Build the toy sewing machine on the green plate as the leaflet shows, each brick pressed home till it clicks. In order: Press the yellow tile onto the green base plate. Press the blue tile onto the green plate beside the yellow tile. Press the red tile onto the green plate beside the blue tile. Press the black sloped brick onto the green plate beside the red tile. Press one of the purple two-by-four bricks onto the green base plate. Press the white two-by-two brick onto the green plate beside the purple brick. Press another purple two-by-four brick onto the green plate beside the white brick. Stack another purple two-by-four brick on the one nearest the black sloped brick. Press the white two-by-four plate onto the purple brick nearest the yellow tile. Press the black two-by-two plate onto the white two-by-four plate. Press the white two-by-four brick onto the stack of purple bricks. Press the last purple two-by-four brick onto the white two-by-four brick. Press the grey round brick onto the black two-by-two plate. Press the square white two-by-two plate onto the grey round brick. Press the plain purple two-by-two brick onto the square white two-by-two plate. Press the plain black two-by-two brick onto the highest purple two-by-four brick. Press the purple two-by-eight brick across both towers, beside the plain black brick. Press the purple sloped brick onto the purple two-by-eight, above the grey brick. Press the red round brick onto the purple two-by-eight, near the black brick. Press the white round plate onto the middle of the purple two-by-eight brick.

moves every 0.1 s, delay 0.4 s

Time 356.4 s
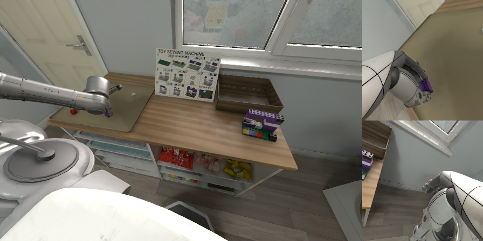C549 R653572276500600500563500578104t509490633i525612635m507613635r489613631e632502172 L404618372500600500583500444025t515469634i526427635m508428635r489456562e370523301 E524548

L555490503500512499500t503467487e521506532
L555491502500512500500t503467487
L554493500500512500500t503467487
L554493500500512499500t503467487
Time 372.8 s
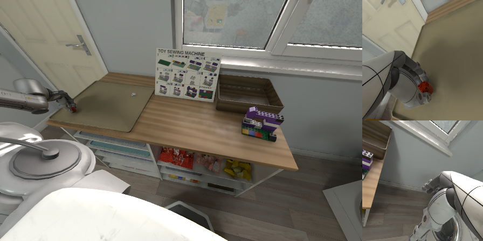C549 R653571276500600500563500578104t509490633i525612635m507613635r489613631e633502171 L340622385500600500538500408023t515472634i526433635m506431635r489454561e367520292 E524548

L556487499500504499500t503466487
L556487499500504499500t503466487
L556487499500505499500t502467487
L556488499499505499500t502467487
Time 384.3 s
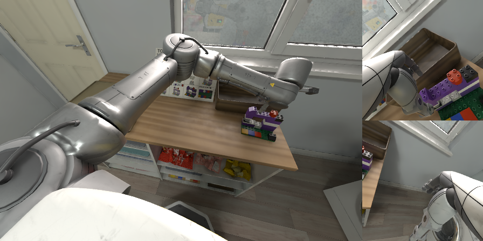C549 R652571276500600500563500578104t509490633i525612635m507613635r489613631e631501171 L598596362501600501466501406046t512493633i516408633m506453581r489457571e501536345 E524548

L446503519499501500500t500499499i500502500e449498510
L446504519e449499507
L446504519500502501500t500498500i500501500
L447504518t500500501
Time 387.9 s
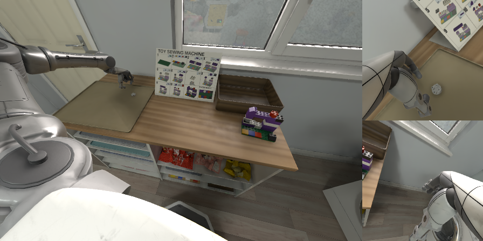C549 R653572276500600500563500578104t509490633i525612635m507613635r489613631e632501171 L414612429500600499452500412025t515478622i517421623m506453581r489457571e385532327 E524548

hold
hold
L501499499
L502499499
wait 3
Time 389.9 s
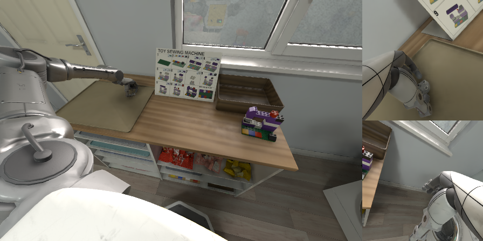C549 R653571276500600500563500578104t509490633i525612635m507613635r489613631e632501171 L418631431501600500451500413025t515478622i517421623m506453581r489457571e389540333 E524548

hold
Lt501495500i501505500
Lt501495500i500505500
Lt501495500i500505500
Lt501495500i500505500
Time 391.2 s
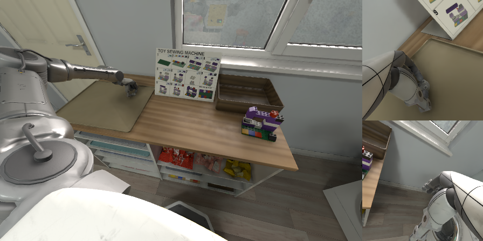C549 R653571276500600500563500578104t509490633i525612635m507613635r489613631e632501171 L418631431501600500451501413013t516470622i518429623m507453577r489457569e389540333 E524548

hold
L500490499
L504481498
L519476493500499500500t500494499i500505498m500499499r500499498
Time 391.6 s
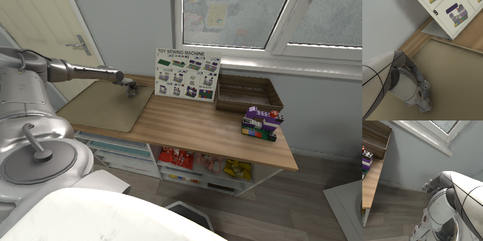C549 R653571276500600500563500578104t509490633i525612635m507613635r489613631e632501171 L418631431501600500451501413013t516470622i518429623m507453574r489456566e389540333 E524548

L536477487t500495499m500499498
L548479484500499500500i500504499
L553483482500499500500i501505498r500500499
L554485482500498500500t500494498i501506498m500500498r500500499e505493503
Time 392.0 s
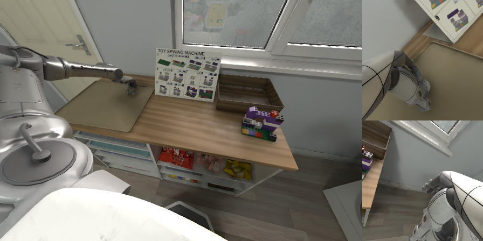C549 R653571276500600500563500578104t509490633i525612635m507613635r489613631e632501171 L419626430501600500451501413012t516470622i518429624m507453573r489456565e389538332 E524548

L553486482t500493498i501507497r500499498e507496506
L554485481500498499500t500492498m500499498r500499498e508498507
L553485480t500492498i501508497m500499498
L553484480500499500500t500492498r500500499
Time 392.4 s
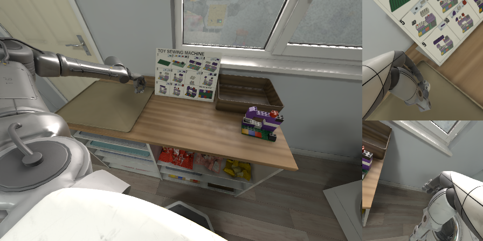C549 R653571276500600500563500578104t509490633i525612635m507613635r489613631e632501171 L439618424500600500453500412012t516470622i518429624m507452571r489455563e388533330 E524548

L552484480500499500500t500492498
L552484479t500491498
L551484479500499499500t500491498e522496516
L551484479499498500500t500492497e524495517
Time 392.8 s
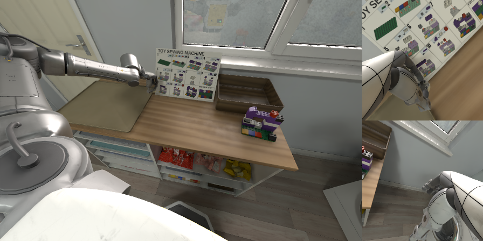C549 R653571276500600500563500578104t509490633i525612635m507613635r489613631e632501171 L462612416500600501455500411013t516470623i518429624m507451569r489454561e391532333 E524548

L551483479t500492497e529497519
L552485478500499500500e530500519
L552486478500499499500e534499519
L552488478500499500500
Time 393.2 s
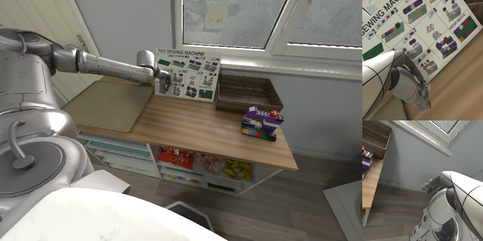C549 R653571276500600500563500578104t509490633i525612635m507613635r489613631e632501171 L483606408500600501457501410013t516469623i518429624m507451568r489454561e398531338 E524548

L552489478500499500500t500492498
L552490478500498500500t500492498
L552491478t500492498e548499516
L552493477500499500500t500492497e549496513
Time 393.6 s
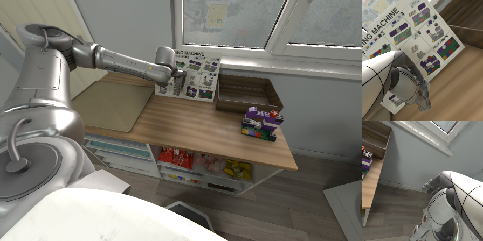C549 R653572276500600500563500578104t509490633i525612635m507613635r489613631e632501171 L505600399500600500459500409013t516469623i518429624m507451568r489454561e409530346 E524548

L552494477500499500500t500492497
L552495478500498500500t500492497
L553495479t500492498
L553497478500499499500t500492498e555500503
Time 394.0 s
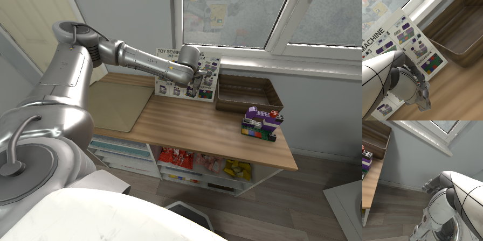C549 R653572276500600500563500578104t509490633i525612635m507613635r489613631e632501171 L528597390500600500461500408013t516469623i518429624m507451568r489454561e427530353 E524548

L552498477500499499500t500492498
L552497477t500492498
L552498478501499500500t500492498
L552498479501498500500t500494498i501506498e556502489
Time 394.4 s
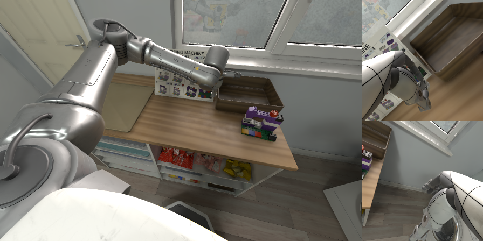C549 R652571276500600500563500578104t509490633i525612635m507613635r489613631e631501171 L550595381499600500463500407013t516470623i518429624m507451568r489454561e448530357 E524548

L552499478t500495498i501505498e556501485
L551499478500499499500t500494498i501506498e555503482
L550499478500499499500t500493498i501507497
L545502480t500492498
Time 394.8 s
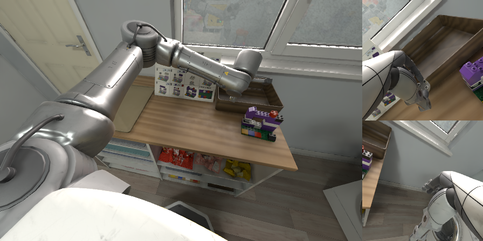C549 R652572276500600500563500578104t509490633i525612635m507613635r489613631e631501171 L573595372499600500465500406013t516470623i518429624m507451568r489454561e471531355 E524548

L539507483t500492498i501508497
L528513488t500492498
L518516492t500491498
L508515497t500491497
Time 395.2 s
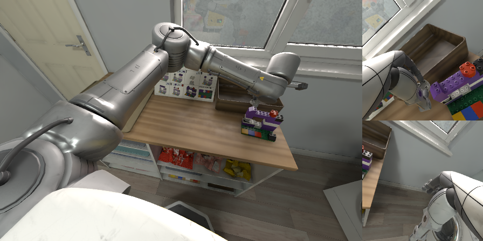C549 R652571276500600500563500578104t509490633i525612635m507613635r489613631e631501171 L595594363499600499467499406013t516470622i518429624m507451568r489454561e494531348 E524548

L503510499t500494498i501506498e507506496
L499505499t500496499i501504499m500501501
L498501499t500496499m500501502r500501502
Lt500496499m500501503
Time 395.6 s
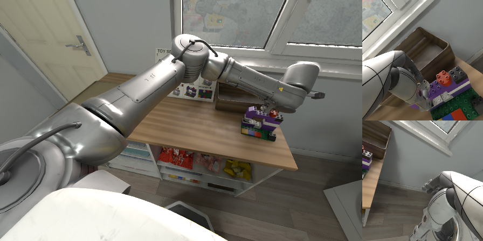C549 R652572276500600500563500578104t509490633i525612635m507613635r489613631e631501171 L606600358499600499467499406013t516469623i518429624m507451568r489454561e507536342 E524548

Lt499496498r500501502
Lt499496498m500500502
Lt499496499r500500501
hold
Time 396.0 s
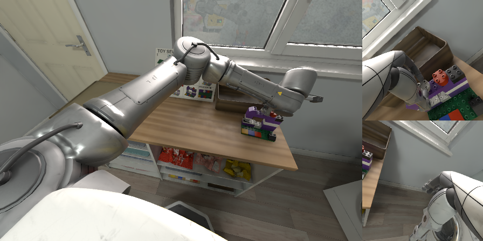C549 R652572276500600500563500578104t509490633i525612635m507613635r489613631e631501171 L606603358500600500467500406012t516469623i518429624m507452570r489454562e508538341 E524548

hold
L498499500
L497499500
hold
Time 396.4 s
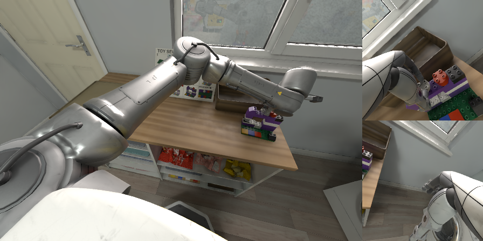C549 R652572276500600500563500578104t509490633i525612635m507613635r489613631e631501171 L606603358500600500467500406012t516470622i518429624m507452572r489455563e508538341 E524548

hold
hold
L498500499500497497500
L497501499499495495500
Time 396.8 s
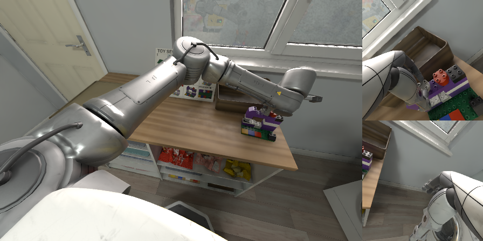C549 R652572276500600500563500578104t509490633i525612635m507613635r489613631e631501171 L606603358500600500467500406012t516469623i518429624m507452572r489455564e508538341 E524548

L497503499
L497504499
L498506499
L499506499t500497499i500503499
L499504499t500499500i500501500
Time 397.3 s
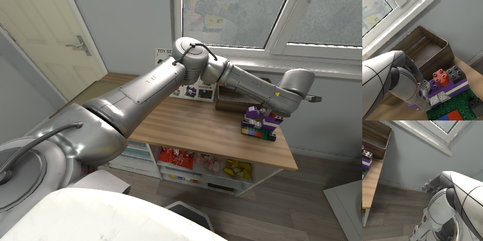C549 R652572276500600500563500578104t509490633i525612635m507613635r489613631e631501171 L606603358503600499470500405012t516469623i518429624m507452572r489455564e507538342 E524548

Lt500501500i500499500
hold
Lt500502500i500499500
Li500498500
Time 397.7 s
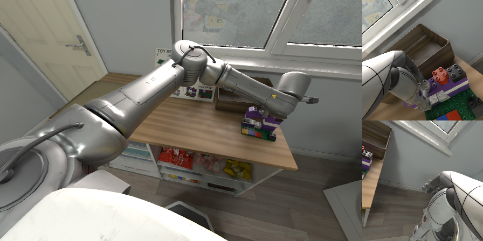C549 R652572276500600500563500578104t509490633i525612635m507613635r489613631e631501171 L606605358504600499471500404012t516470622i518429624m507452572r489455564e507540342 E524548

Lt499504500i499496500
Li499495500
hold
L499499500500500499500i500499500m500501503r500501503
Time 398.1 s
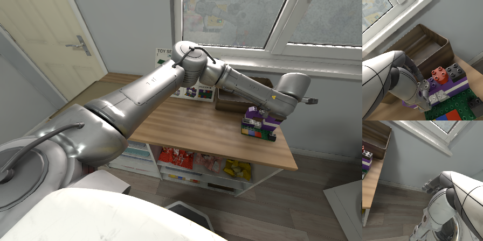C549 R652572276500600500563500578104t509490633i525612635m507613635r489613631e631501171 L606606358504600499471500404014t516471622i518429624m507452572r489455564e507540342 E524548

L499498500t500499500i500501500m500501505r500501505
L498496499m500500506r500501506
L498494499i500501500m500500505
L499490499r500500503
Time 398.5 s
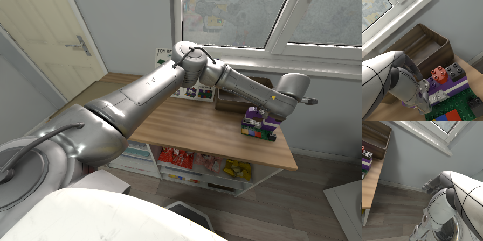C549 R652572276500600500563500578104t509490633i525612635m507613635r489613631e631501171 L606606358504600499471500404020t516474622i517424624m507452572r489455564e507541342 E524548

L499487499t500498500i500502500m500500502
L499490499500500502500t501495500i501505500
L499496499501500503500t501492500i501508500
L500499499501500503500t501495500i501505500
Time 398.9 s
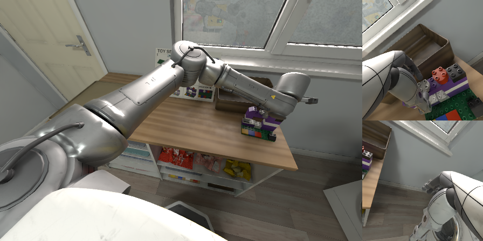C549 R652572276500600500563500578104t509490633i525612635m507613635r489613631e631501171 L606605358505600499471500404018t516473622i517425624m507453578r489456570e506540343 E524548

L500499500501500503500t501495500i500505500
L499501500t500499500i500501500
L498503499t500496499i500504499m500500499r500500499
L498506499t500498500i500501500m500500501r500501500
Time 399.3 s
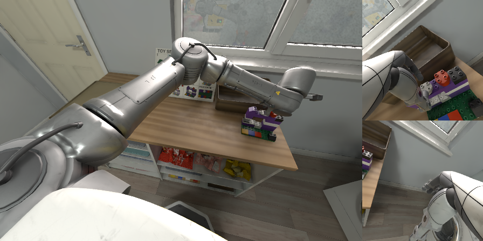C549 R652571276500600500563500578104t509490633i525612635m507613635r489613631e631501171 L606602358503600499471500404011t516469622i518429624m507453580r489456571e507538342 E524548

L498507499i500501500m500500501
L499508500t500497499i500504499m500500499r500500499e503503498
L499510500t500501500i500500501m500499500r500500501
L499513499t500498500i500502500m500500499r500500499
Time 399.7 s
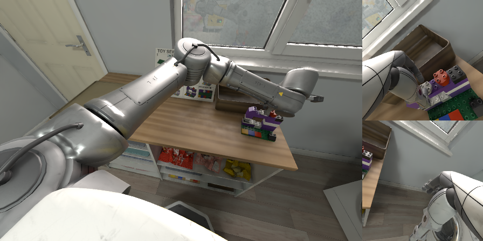C549 R652572276500600500563500578104t509490633i525612635m507613635r489613631e631501171 L606603358500600500471500404005t517465622i518433624m507453580r489456571e509538341 E524548

L498515499t500496500i500503500m500500497r500500497
Lt500494499i500505499
Lt500495500m500500496r500500497
Lt500496501i500501501m500500497r500500497
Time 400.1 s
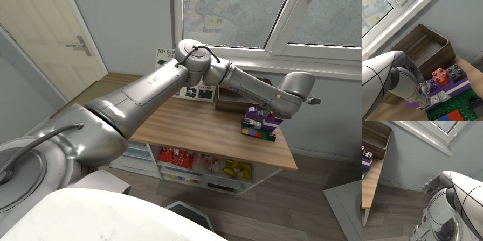C549 R652572276500600500563500578104t509490633i525612635m507613635r489613631e631501172 L606605359500600501471501404001t518462621i519436622m507453579r489457571e509539341 E524548

L499512500t500498502m500500497r500500497
Lm500500497r500500497
L499511500t499498502m500500497r500499497
L499505500
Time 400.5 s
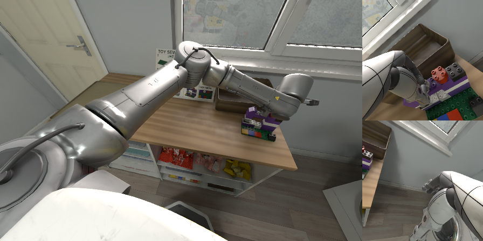C548 R653572276500600500563500578104t509490633i525612635m507613635r489613631e632502172 L607606359501600501471501404000t519458619i520441619m507453576r489457568e510540342 E524548

L499499500m500500497r500499497
L499497500t499498501i500501501r500499498
L498494500t499499501
L498487499t498506503i499494503m500500502r500500502
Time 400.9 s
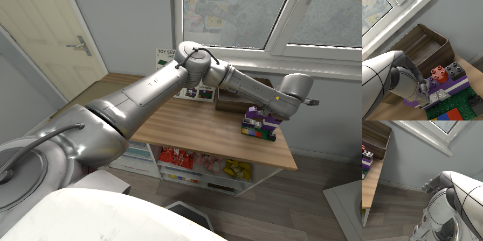C548 R653572276500600500563500578104t509490633i525612635m507613635r489613631e632502172 L607606359501600500471501404000t519458618i520442619m507453572r489456564e510540342 E524548

L498479498t496518505i497481507m500500507r500501506
L496468497t495528507i497472508m500500509r500503508
L493459495t496524504i498477505r500502507e498473498
L484460487t497515502m500500505r500500505e490472502
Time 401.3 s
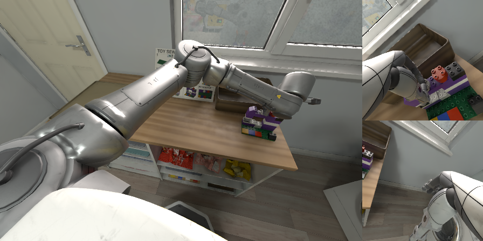C549 R652572276500600500563500578104t509490633i525612635m507613635r489613631e631501171 L606605358500600500471500404000t519456620i520441621m507453569r489455561e509539341 E524548

L474468478500500501500e483477506
L470476475e482482507
L472483476e484486506
L477488480e487489504
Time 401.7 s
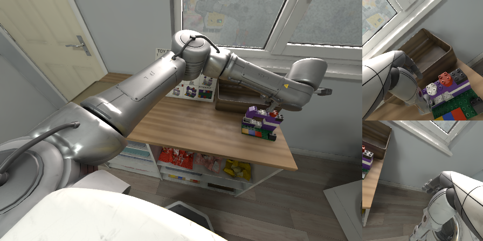C549 R652572276500600500563500578104t509490633i525612635m507613635r489613631e631501171 L605593357500600500471500404030t514481627i517415629m507453578r489458569e507532341 E524548

L481491484
L486494488
L490496492
hold
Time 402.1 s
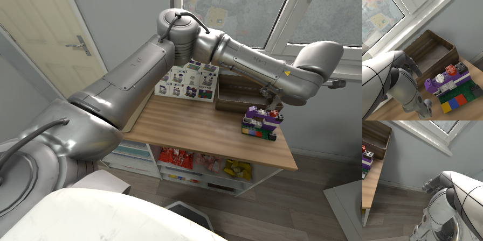C549 R652572276500600500563500578104t509490633i525612635m507613635r489613631e631501171 L594582348500600501471501404038t513487628i516411629m507453580r489456572e499523344 E524548

hold
hold
hold
hold
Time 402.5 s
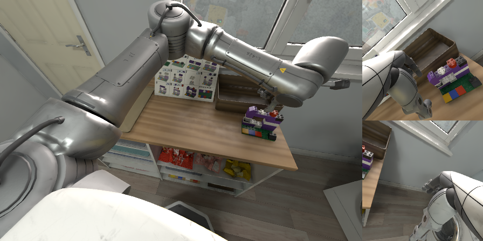C549 R652572276500600500563500578104t509490633i525612635m507613635r489613631e631501171 L589579343500600500471500404038t513487628i516411629m507453580r489456572e495520345 E524548

L498499499
hold
hold
hold
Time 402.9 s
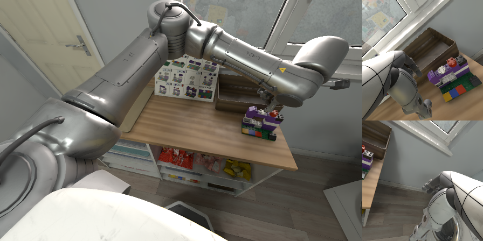C549 R652572276500600500563500578104t509490633i525612635m507613635r489613631e631501171 L588579343499600500471500404038t513487628i516411629m507453580r489456572e495520345 E524548

hold
hold
hold
hold
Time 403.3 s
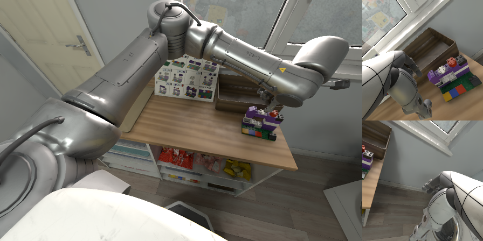C549 R652572276500600500563500578104t509490633i525612635m507613635r489613631e631501171 L588579343499600500471500404038t513487628i516411629m507453580r489456572e495520345 E524548

hold
hold
hold
hold
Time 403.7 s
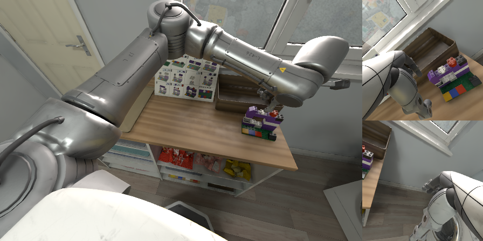C549 R652572276500600500563500578104t509490633i525612635m507613635r489613631e631501171 L588579343499600500471500404038t513487628i516411629m507453580r489456572e495520345 E524548

done
